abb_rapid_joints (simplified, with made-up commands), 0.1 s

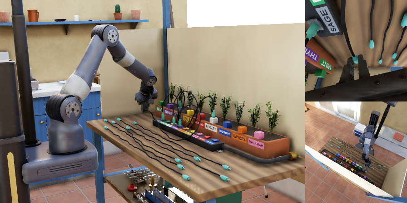R joints -21 45 78 43 43 76, 561 302 90, 14 55 -82, -98 -5 -20, 12. Torso joints 492. Base. Camera -290 -1505 505, 44 88 -19, 89 -45 -4
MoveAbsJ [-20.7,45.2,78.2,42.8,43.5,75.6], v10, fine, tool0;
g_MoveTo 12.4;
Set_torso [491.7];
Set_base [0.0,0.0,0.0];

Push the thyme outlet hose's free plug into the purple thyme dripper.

MoveAbsJ [-22.4,42.6,75.5,32.6,45.8,78.2], v500, fine, tool0;
g_MoveTo 0.4;
